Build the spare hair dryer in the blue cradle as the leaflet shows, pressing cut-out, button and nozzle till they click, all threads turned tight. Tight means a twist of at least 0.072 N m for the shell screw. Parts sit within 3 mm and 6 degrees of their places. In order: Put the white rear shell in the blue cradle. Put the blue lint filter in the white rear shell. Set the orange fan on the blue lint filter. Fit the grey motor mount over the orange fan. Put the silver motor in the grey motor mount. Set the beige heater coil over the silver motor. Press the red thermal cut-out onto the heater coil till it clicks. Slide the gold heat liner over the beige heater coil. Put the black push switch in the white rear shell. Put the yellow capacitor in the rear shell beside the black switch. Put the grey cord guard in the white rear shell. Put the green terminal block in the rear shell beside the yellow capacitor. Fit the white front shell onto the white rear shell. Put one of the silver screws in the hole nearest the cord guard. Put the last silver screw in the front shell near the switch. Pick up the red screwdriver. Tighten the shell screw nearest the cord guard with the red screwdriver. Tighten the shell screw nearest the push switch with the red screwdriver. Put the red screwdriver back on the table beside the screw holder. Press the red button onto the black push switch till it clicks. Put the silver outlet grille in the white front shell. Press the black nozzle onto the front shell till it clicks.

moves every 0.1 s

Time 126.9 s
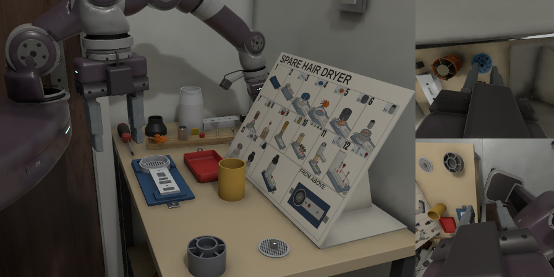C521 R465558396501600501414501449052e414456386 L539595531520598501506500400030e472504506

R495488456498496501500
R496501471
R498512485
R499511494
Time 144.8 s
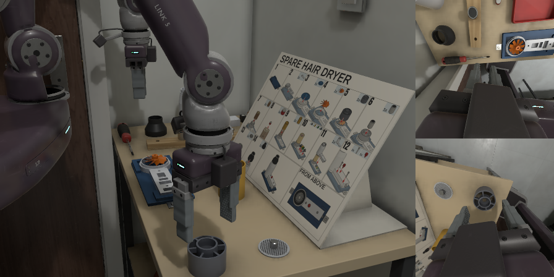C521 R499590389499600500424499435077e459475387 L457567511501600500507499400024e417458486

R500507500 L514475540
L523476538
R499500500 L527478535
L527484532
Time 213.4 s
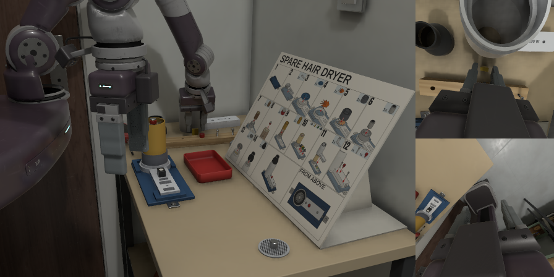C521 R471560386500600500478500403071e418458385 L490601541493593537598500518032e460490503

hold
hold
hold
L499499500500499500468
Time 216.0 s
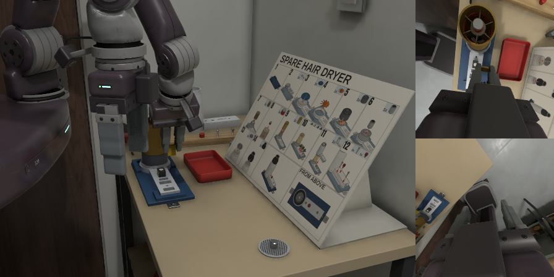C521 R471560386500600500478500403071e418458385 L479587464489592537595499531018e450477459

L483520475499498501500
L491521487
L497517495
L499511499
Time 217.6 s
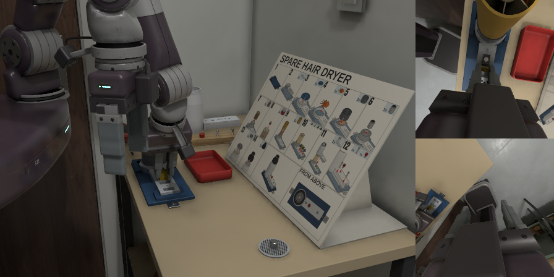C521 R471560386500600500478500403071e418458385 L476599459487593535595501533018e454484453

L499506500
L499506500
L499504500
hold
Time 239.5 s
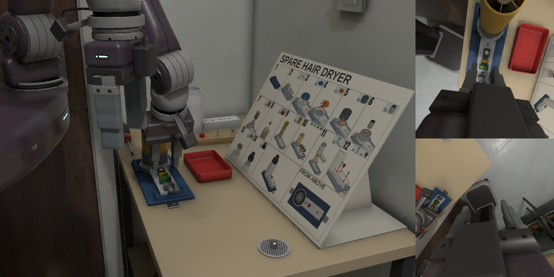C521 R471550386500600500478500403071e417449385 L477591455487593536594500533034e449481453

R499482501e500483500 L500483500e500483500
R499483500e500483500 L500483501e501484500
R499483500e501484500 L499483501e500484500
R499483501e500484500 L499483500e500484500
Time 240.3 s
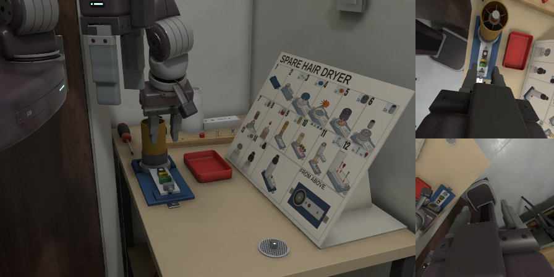C521 R471535386500600500478500403071e417435385 L478576455487593536594500533034e449466453

R499483501e500484500 L500483500e500484500
R499484501e501484500 L500485500e501485500
R499484500e501484500 L499484501e501484500
R499485500e501484500 L499485501e501484500
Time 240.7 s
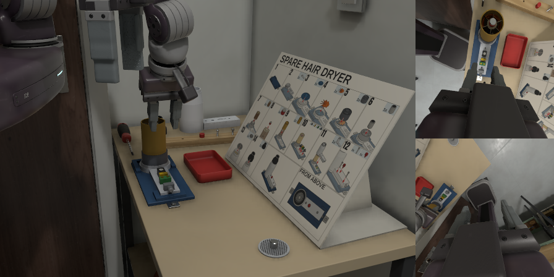C521 R471529386500600500478500403071e417428385 L478570455487593536594500533034e450459453

R499489501e504485500 L499489500e502488499
hold
hold
hold
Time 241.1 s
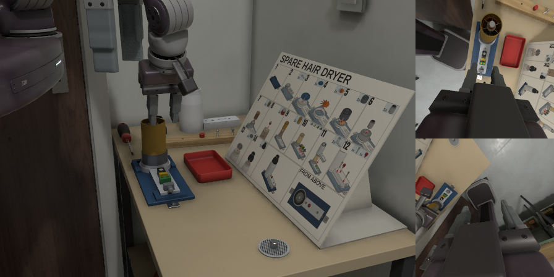C521 R471526386500600500478500403071e418424385 L478567455487593536594500533034e450456453

hold
hold
L502501513499495499500
L506504526498490498504
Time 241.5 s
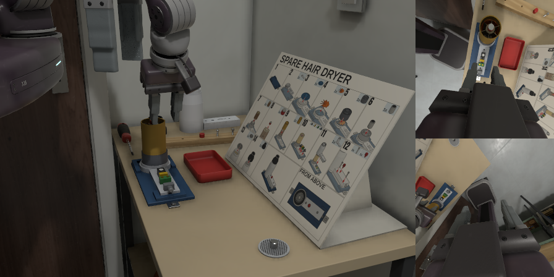C521 R471525386500600500478500403071e418424385 L478567459486593534592500538035e451456454

L510507537497485498500
L512508544496482497500
L512508547496481496500
L512508547497481496504
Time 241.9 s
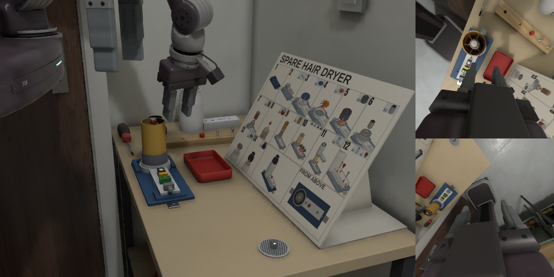C521 R471525386500600500478500403071e418424385 L484571478482595524579499562042e456457467

L513508546497481496500
L513508546497481496500
L514508547497481496500
L514508547498481496504
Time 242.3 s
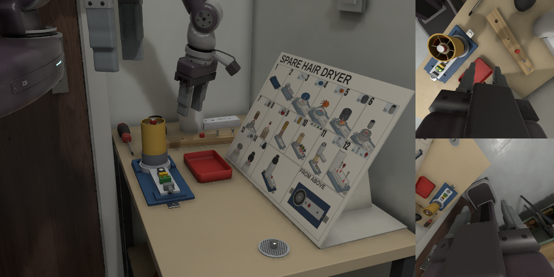C521 R471525386500600500478500403071e418424385 L489575498481597513557500582046e461461483

L514508547498481496500
L514507547498481496500
L514508547499481495500
L514508548500480494504
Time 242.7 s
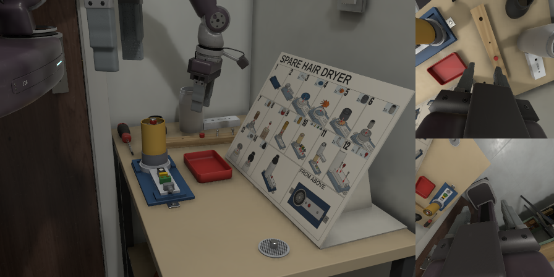C521 R471525386500600500478500403071e418424385 L495579519485599505531500595050e463467498

L515508548501480494500
L515508548501481495500
R499499499 L515508548501481495500
L515507547501481494504
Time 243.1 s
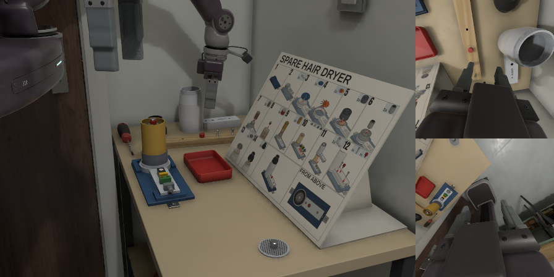C521 R471525386500600500478500403071e418424385 L502583540491600501502499600054e464476512

L515507547501481494500
L515508547501481494500
L514512545500481495500
L513517540500484495500
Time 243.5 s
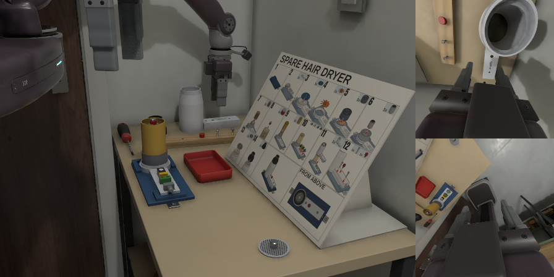C521 R471525386500600500478500403071e418424385 L508588561498600499474500596054e465489523

L508521524501491497500e502529515
Re503498501 L503521508502497498503e503521505
L501514500e501512500
L500506498501500499500e502505500
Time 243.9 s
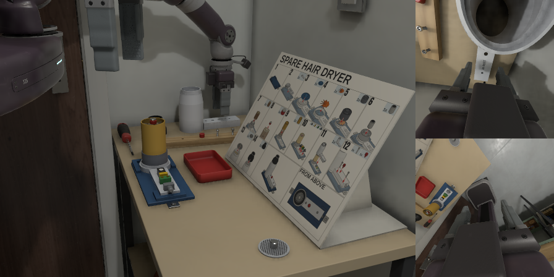C521 R471525386500600500478500403071e418423385 L509596565500600500469500595057e465499527

hold
L499499499500500500500
hold
hold
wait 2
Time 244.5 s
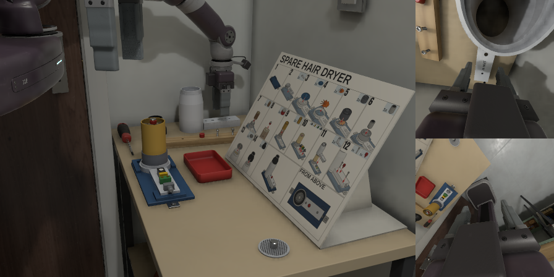C521 R471525386500600500478500403071e418423385 L509596565500600500468500595057e465500527

hold
hold
hold
L499498498
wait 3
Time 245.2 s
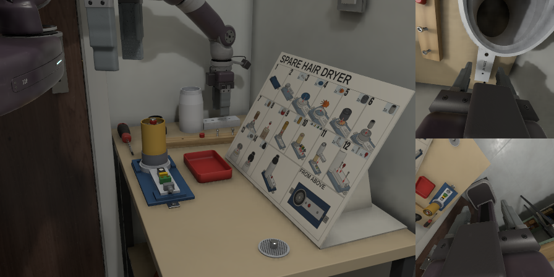C521 R471525386500600500478500403071e418423385 L509596565500600500468500595057e465499527

L498509498500499500500
L497520498
L498523499
L499519499
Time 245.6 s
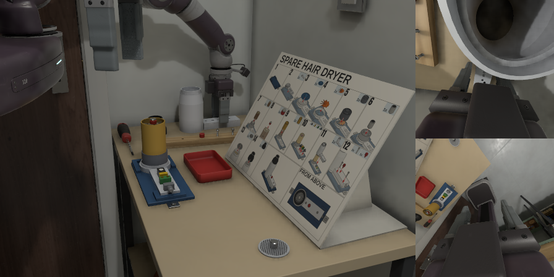C521 R471525386500600500478500403071e418423385 L509603564500600500468500595057e465506527

L499511499
hold
hold
L499498499500500499460
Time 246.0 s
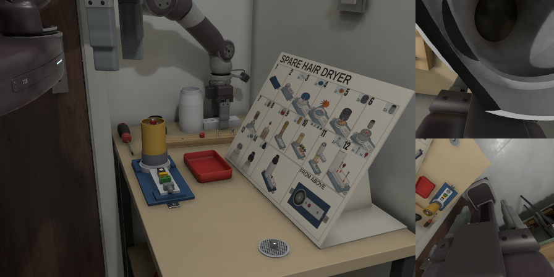C521 R471525386500600500478500403071e418423385 L509606564500600500468500595057e465509527

L499499499500500499460
L499499499500500500460
hold
hold
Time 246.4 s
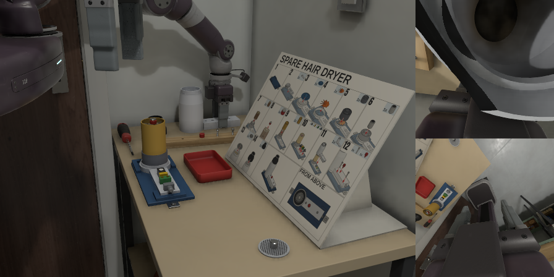C521 R471525386500600500478500403071e418423385 L509606564500600500468500595042e465509527

hold
L499485499
L499470497500501500500
L495463484500506500500
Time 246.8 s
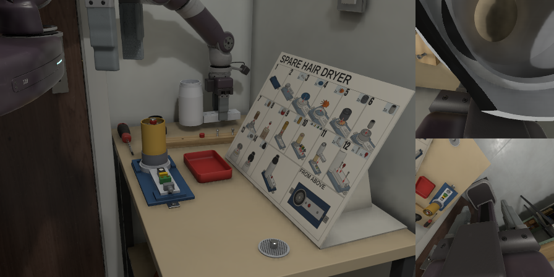C521 R471525386500600499478500403071e418423385 L508598563501600500469500595042e465502527

L489464469500513500500
L486470458500518501500
L484478452499520501500
L483483450499520501500
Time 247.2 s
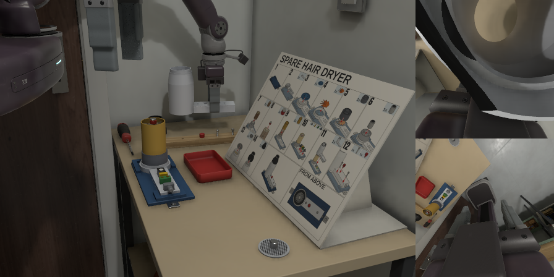C521 R471525386500600500478500403071e418423385 L503587545501600501496499600042e464480519

L483484450499521501500
L483484449499522501500
L483484449499522501500
L482484449499521501500
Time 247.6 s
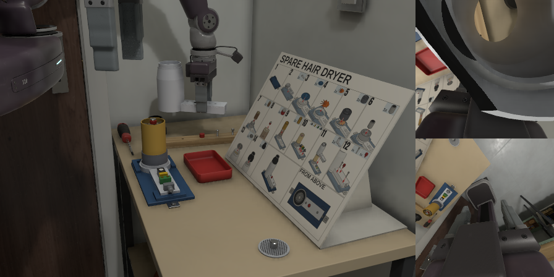C521 R471525386500600499478500403071e418423385 L496581523501600501528499596042e462467507

L482484450499521501500
L483484450499522500500
L484484450499522500500
L483484450499521501500
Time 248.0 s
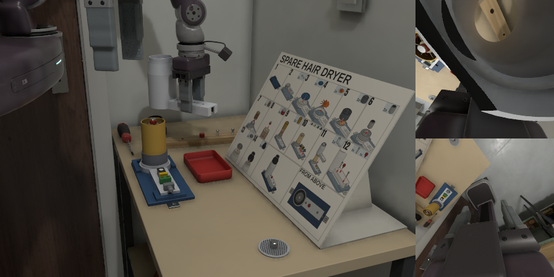C521 R471525386500600500478500403071e418423385 L490574501501600500557499582042e457457493

L483484449499521501500
L483484449499522501500
L483485450499522501500
L483485451499521500500
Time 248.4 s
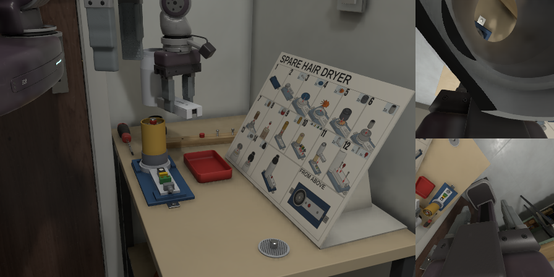C521 R471525386500600500478500403071e418423385 L483568479500600500580500560042e452449480

L483486451499521500500
L483493451499522501500
L485503456499520501500
L491520472499512501500
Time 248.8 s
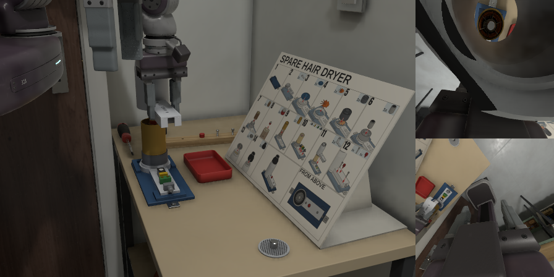C521 R471525386500600500478500403071e418423385 L477567460500600501594500534042e447446468

L496535489499505500500
L500542497
L500542500
L499536500
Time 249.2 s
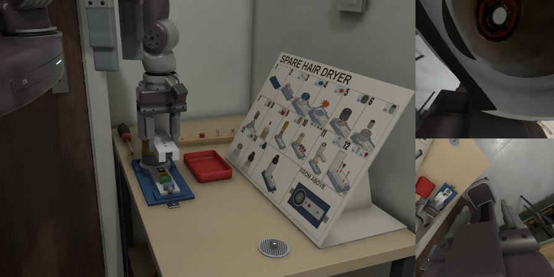C521 R471525386500600500478500403071e418423385 L477586458499600500595501532042e456459463

L499528500
L499517500
L500507500
hold
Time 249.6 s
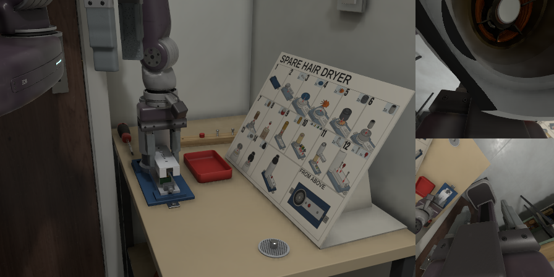C521 R471525386500600500478500403071e418423385 L477592458500600500595500532042e460467462

hold
L499499501
hold
hold
L499499500
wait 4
L499499501
hold
L499500501
hold
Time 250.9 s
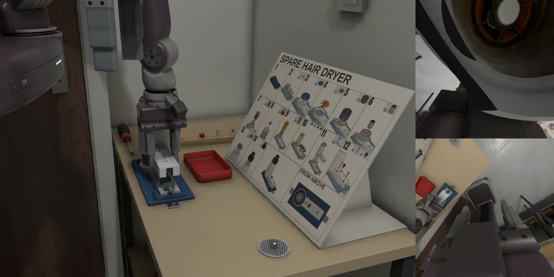C521 R471525386500600500478500403071e418423385 L477592458500600500595500532042e460467462

hold
L499502501501499501500
L499505501
L499507501
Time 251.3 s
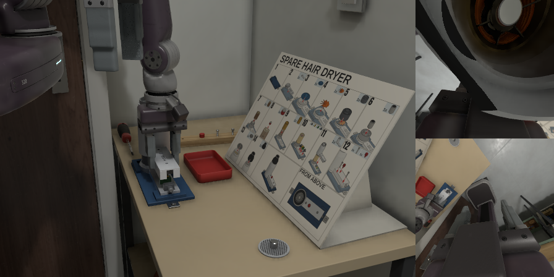C521 R471525386500600500478500403071e418423385 L477593459499600500594501533042e461468462

L499506501
L499506500
L499506500
L499505500
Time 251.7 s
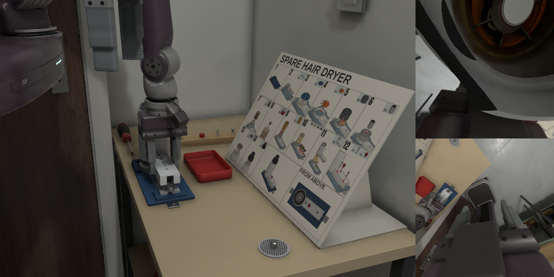C521 R471525386500600500478500403071e418423385 L477597459499600500594501533042e462471462

L499505501
hold
L499500500
hold
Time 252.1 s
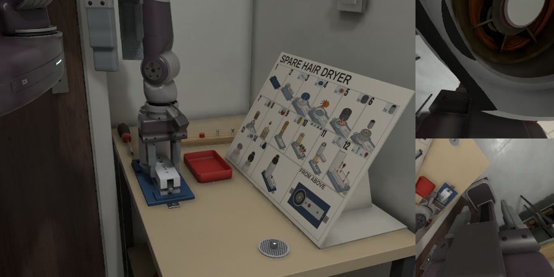C521 R471525386500600500478500403071e418423385 L477599459499600500594501533042e463473462

hold
hold
L499505500
L499510500
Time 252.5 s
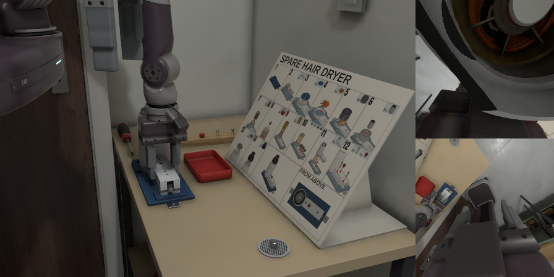C521 R471525386500600500478500403071e418423385 L476600459499600501594501533042e463474461

L499508501
hold
hold
hold
hold
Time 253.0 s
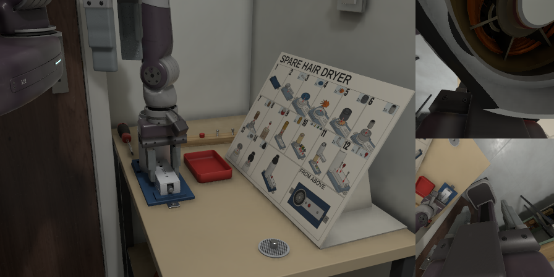C521 R471525386500600500478500403071e418423385 L476601459500600500594500533042e464475461

L499504501
L499505501
L499506501
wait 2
L499503501
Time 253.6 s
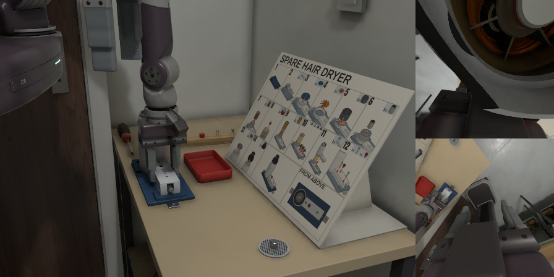C521 R471525386500600500478500403071e418423385 L476601459500600500594500533042e464475461

L499500501500500500510
hold
hold
hold
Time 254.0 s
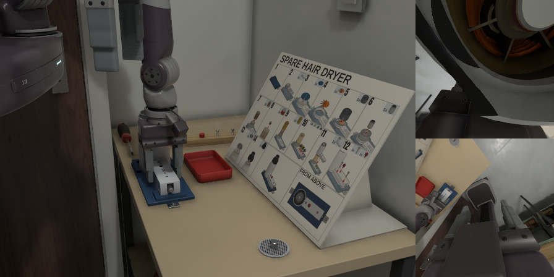C521 R471525386500600500478500403071e418423385 L476601459499600500594500533052e463475461

hold
hold
L500488500
L500476500500500500497
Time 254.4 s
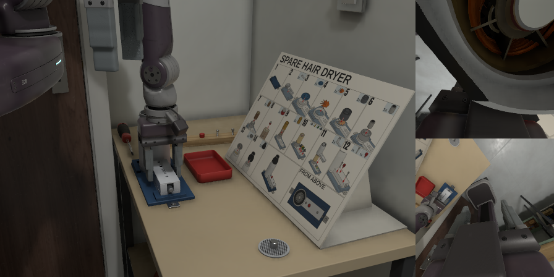C521 R471525386500600500478500403071e418423385 L477599459500600500594500533052e463473462

L501467503
L506462507500501501488
L521471518500505501500
L534484529500509500487
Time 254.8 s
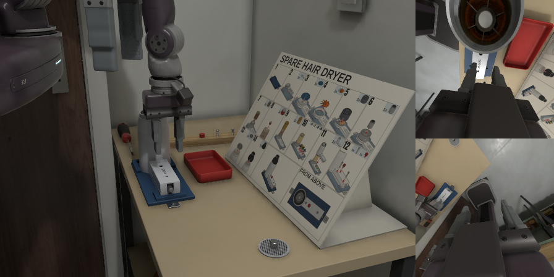C521 R471525386500600500478500403071e418423385 L481585462500600500596500529036e459462466

L538493536500510500500
L537496540500511500500
L532497545501511500500
L528497548501510500500
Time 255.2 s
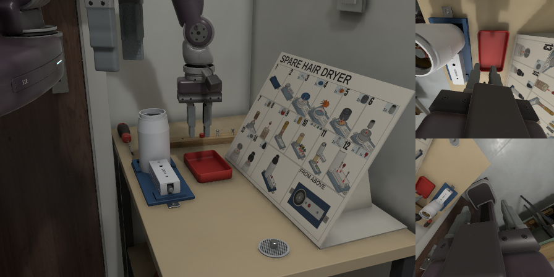C521 R471525386500600500478500403071e418423385 L495583477499600499599501516023e465464479

L524497549501509499500
L522498551500509499500
L520498552500509500500
L519498552501509500500
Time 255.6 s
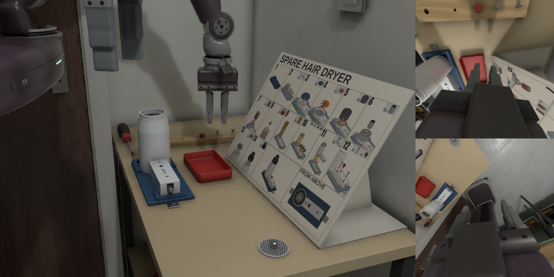C521 R471525386500600500478500403071e418423385 L507582502499600499600501500023e468468493

L518497552501509499500
L518498552501510499500
L518501551501510500500
L516506546501509500500
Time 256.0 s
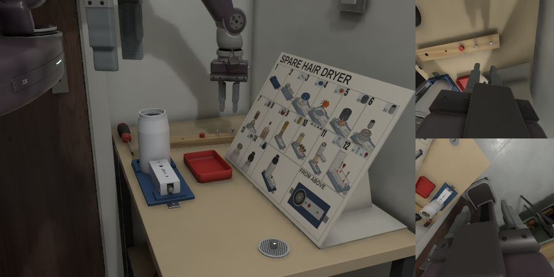C521 R471525386500600500478500403071e418423385 L515582525499600499599501485023e470475505

L510515529
L503522511
L500516502
L499507499
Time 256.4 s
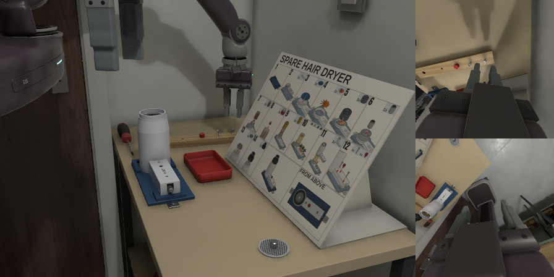C521 R471525386500600500478500403071e418423385 L517589533499600500598501481023e472484510

hold
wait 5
L499499500
hold
hold
